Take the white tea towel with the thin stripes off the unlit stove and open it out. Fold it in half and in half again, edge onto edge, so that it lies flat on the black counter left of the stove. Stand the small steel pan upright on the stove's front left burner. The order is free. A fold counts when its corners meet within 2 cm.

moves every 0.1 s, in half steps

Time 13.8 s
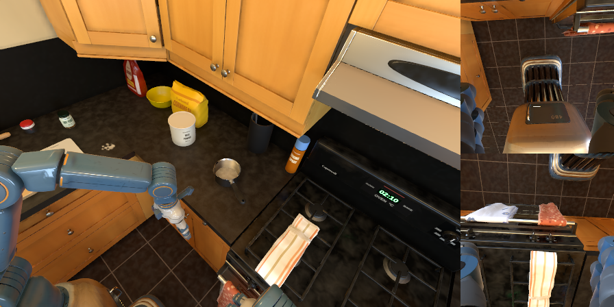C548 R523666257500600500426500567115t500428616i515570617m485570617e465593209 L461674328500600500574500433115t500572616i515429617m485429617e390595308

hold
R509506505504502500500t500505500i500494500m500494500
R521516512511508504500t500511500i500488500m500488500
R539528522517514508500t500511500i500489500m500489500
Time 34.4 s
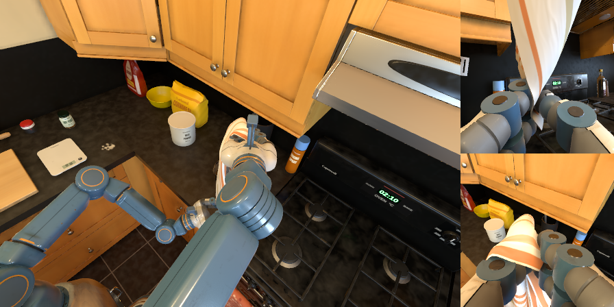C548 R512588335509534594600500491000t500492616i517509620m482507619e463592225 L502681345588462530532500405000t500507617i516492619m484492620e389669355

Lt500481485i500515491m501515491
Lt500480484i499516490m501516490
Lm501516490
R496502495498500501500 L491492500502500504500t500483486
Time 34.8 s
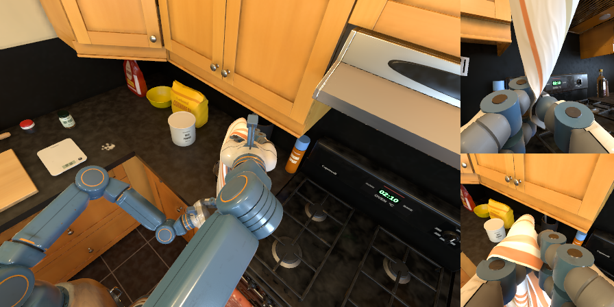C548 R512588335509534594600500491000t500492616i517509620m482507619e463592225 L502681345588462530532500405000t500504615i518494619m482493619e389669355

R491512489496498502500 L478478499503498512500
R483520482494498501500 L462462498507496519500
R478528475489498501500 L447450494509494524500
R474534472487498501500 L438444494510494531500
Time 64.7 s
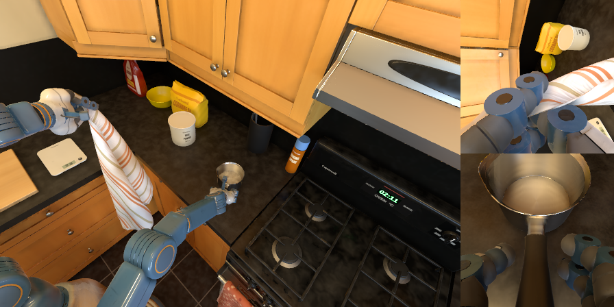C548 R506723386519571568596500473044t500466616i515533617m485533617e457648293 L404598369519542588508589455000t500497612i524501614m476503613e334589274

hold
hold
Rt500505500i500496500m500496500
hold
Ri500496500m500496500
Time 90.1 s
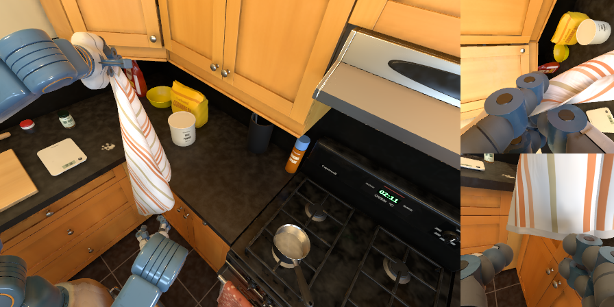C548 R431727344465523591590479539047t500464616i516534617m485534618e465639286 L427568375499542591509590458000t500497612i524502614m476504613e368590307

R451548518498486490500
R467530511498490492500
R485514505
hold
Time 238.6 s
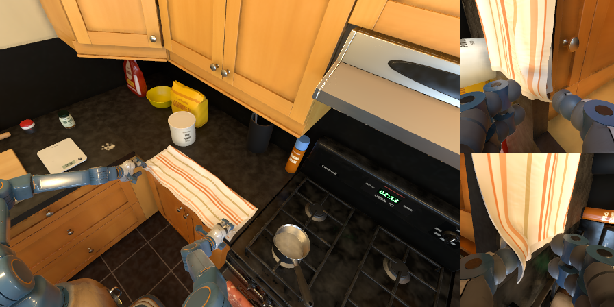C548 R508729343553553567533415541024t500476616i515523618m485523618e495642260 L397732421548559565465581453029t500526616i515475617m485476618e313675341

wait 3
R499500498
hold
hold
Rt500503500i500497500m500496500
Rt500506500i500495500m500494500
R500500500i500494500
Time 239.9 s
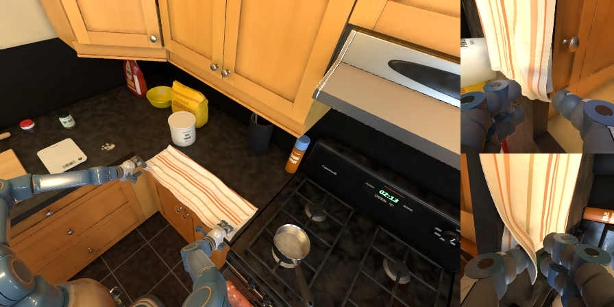C548 R508730343553553567533415541006t500486616i515514620m485514620e496642260 L397732421548559565465581453029t500526616i515475617m485476618e313675341

R500500500t500506499i500492500m500492499
R500502500t500506500i500492498
Rt500505500m500495498
R499502498t500505500
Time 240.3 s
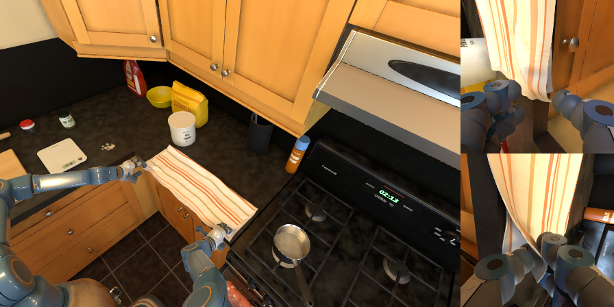C548 R508730343553553567533415541000t500491617i515509620m485508619e496642260 L397732421548559565465581453029t500526616i515475617m485476618e313675341

Rt500505499
Rt500501499i500496498
R500502500
Rm500501500
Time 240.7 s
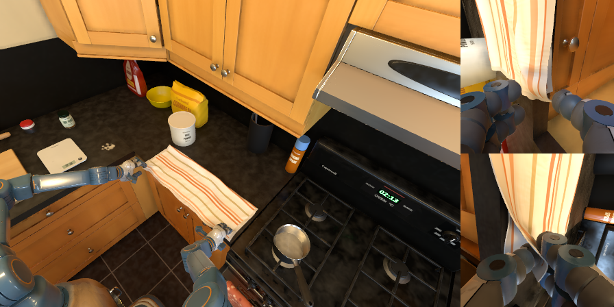C548 R508731343553553567533415541000t500491617i516508620m485508620e496643260 L397732421548559565465581453029t500526616i515475617m485476618e313675341

Rt500509495i500495498m500495498
Rt500516489i500489494m500489494
Rt500521484i500484490m500484490
hold
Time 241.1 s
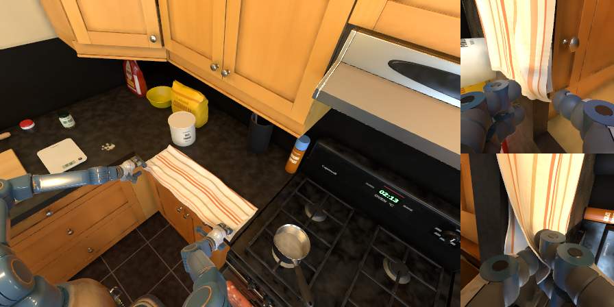C548 R508731343553553567533415541000t500497614i519505618m481507619e496643260 L397732421548559565465581453029t500526616i515475617m485476618e313675341

R500498500t500516487i497486491
R503486507
R508470516502498499500
R511460524t500511490
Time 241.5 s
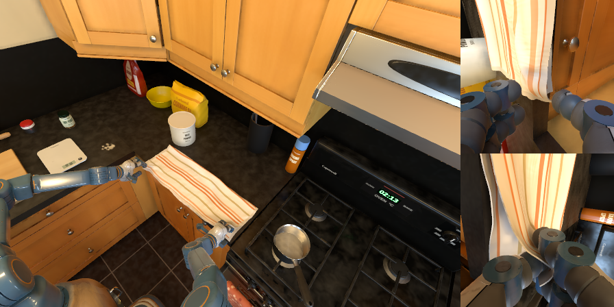C548 R509727345552552567532415541000t500500612i521504618m479503617e495641260 L397732421548559565465581453029t500526616i515475617m485476618e313675341

R509458524502498499500m506490493
R509458524
R512460525501498497500t500511490
R513460527
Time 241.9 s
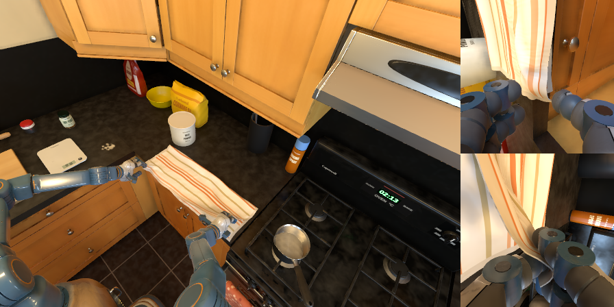C548 R511718351552551569531414541000t500500612i521504617m479503616e492636260 L397732421548559565465581453029t500526616i515475617m485476618e313675341

R513462527502498499500m506491494
R512464530504498498500e496492500
R513466534504498498500
R516472535506498499500
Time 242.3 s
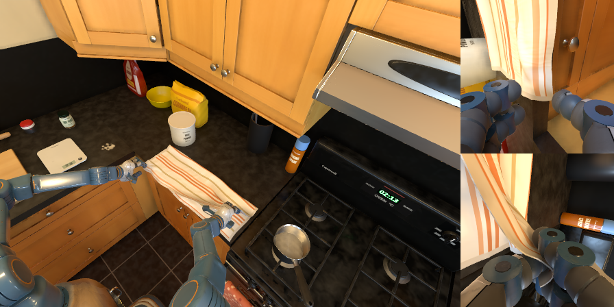C548 R514710359551549570529413539000t500500612i521504617m479503616e491634261 L397732421548559565465581453029t500526616i515475617m485476618e313675341

R515474537510498498500
R516478539510498498500
R517480541510498498500
R517482541510498498500
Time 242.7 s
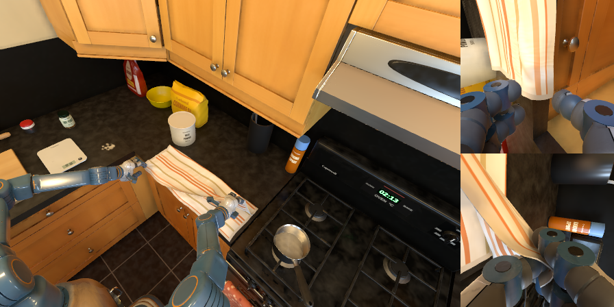C548 R518706367551543575527410533000t500500612i521504617m479503616e490636264 L397732421548559565465581453029t500526616i515475617m485476618e313675341

R515482542510498498500
R515482542511498499500
R517482541509498500500
R517484536508498498500
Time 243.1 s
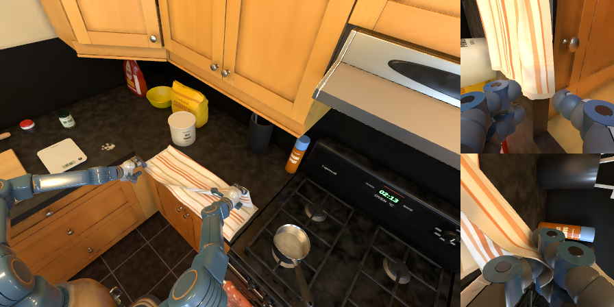C548 R522702377550537578526407527000t500500612i521504617m479503616e489641268 L397732421548559565465581453029t500526616i515475617m485476618e313675341

R513486534508500498500
R507490521506500499500
hold
hold
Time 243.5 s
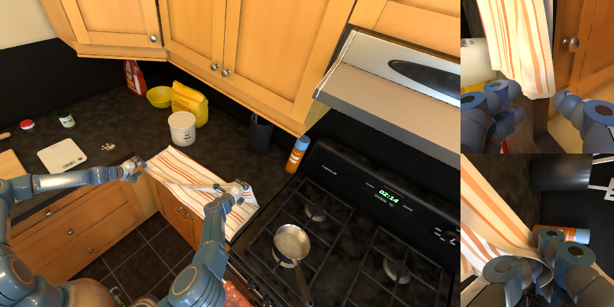C548 R523701381550534579526406524000t500500612i521504617m479503616e488644270 L397732421548559565465581453029t500526616i515475617m485476618e313675341

hold
hold
hold
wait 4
R495508485496500500500
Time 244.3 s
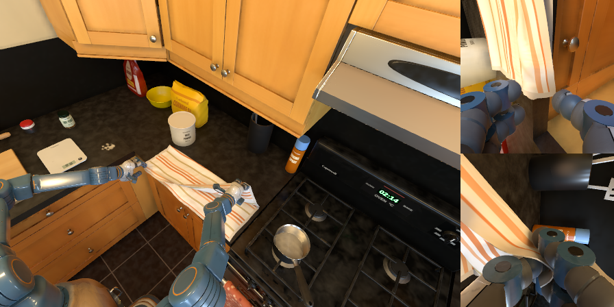C548 R523701380550535579526407524000t500500612i521504617m479503616e488644270 L397732421548559565465581453029t500526616i515475617m485476618e313675341

R489518467492502502500e508486483
R488520459490502502500e510484480
R488522459490502502500
R488522459489502501500
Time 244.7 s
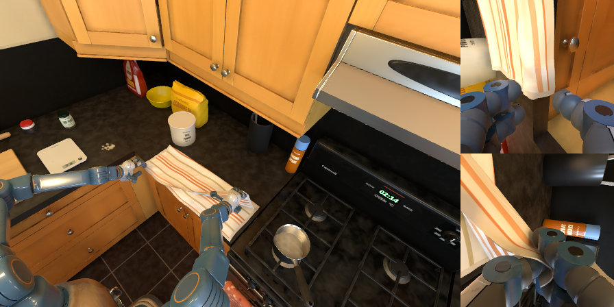C548 R520706371551541576527409531000t500500612i521504617m479503616e490641267 L397732421548559565465581453029t500526616i515475617m485476618e313675341

R486524460489502501500
R489522461490502502500
R489524461490502502500
R490526463490502502500
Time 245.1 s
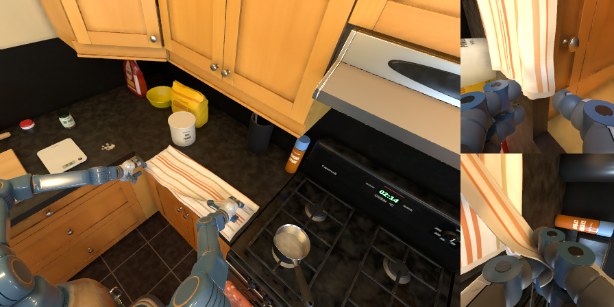C548 R518711363551547572529412537000t500500612i521504617m479503616e491637264 L397732421548559565465581453029t500526616i515475617m485476618e313675341

R490526465490502502500
R490524469493502503500
R492522473495502503500
R493522475495504503500
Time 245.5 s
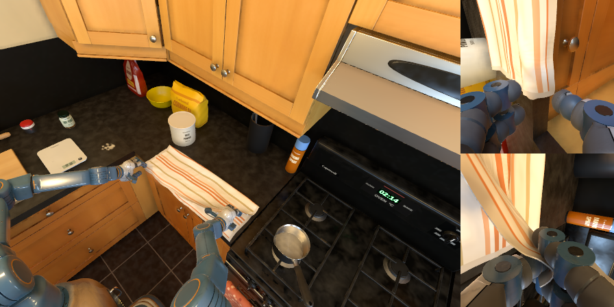C548 R516717356552552568531415542000t500500612i521504617m479503616e491636262 L397732421548559565465581453029t500526616i515475617m485476618e313675341

R494522477494504505500
R492522477495502504500
R494524477495502504500
R494526477495504504500
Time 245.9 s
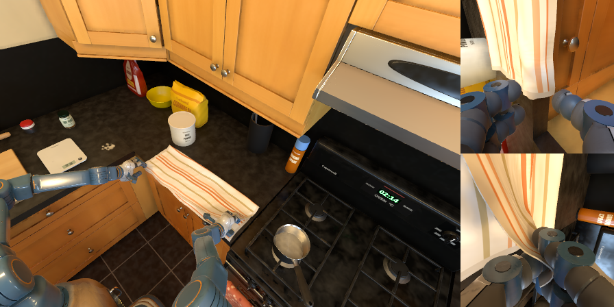C548 R515722351551556565535417544000t500500612i521504617m479503616e492636262 L397732421548559565465581453029t500526616i515475617m485476618e313675341

R494524477495504504500
R492524477495502503500e508510494
R493524479495502503500
R494524478495504504500
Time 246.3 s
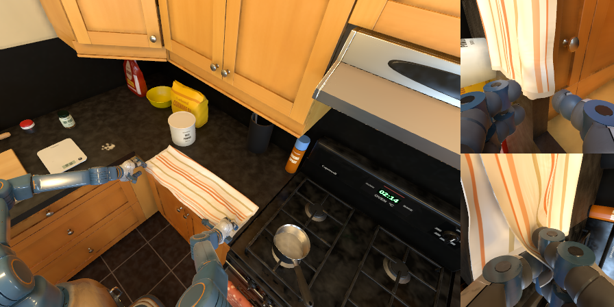C548 R513728346551560561538420546000t500500612i521504617m479503616e493638261 L397732421548559565465581453029t500526616i515475617m485476618e313675341

R495522480497504503500
R496514486
R497504495498500501500
hold
